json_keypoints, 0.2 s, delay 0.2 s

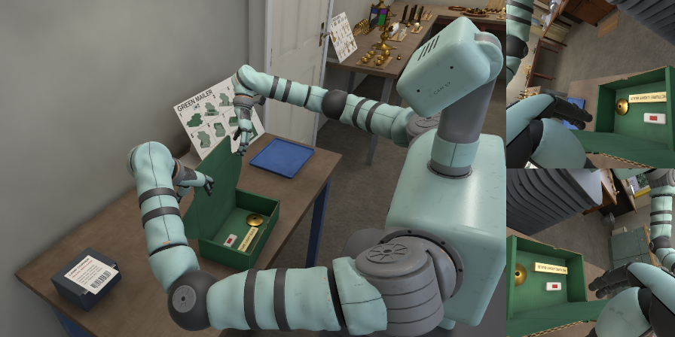R 580 -187 249, 26 23 -94, -68 74 -1, 77, tips 12 -5 105, 18 84 106, 3 85 106. L 552 85 249, 31 -17 -94, 51 86 1, 78, tips 12 6 104, 18 -85 106, 4 -85 105. Base. Camera 105 578 804, 39 -71 -58, -88 -48 0
{"right": {"points": [548.7, -214.5, 361.7, 612.8, -222.6, 249.5, 547.0, -151.3, 248.7], "thumb": [12.3, -5.2, 104.5], "index": [17.7, 84.3, 105.5], "middle": [3.3, 84.7, 105.6]}, "left": {"points": [514.6, 105.0, 361.7, 576.5, 127.6, 250.0, 526.7, 42.7, 248.6], "thumb": [12.4, 6.2, 104.5], "index": [17.7, -85.0, 105.6], "middle": [3.7, -84.6, 105.2]}, "base": [0.0, 0.0, 0.000]}

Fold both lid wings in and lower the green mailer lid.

{"right": {"points": [550.0, -206.7, 328.3, 608.4, -210.9, 215.7, 559.5, -143.7, 218.4], "thumb": [12.4, 2.5, 104.6], "index": [17.7, 76.5, 105.5], "middle": [3.3, 77.8, 105.6]}, "left": {"points": [517.5, 99.1, 328.3, 575.2, 115.1, 216.3, 540.8, 39.1, 218.7], "thumb": [12.6, -2.6, 104.5], "index": [17.6, -78.4, 105.7], "middle": [3.7, -75.9, 105.2]}, "base": [0.1, 0.0, 0.000]}
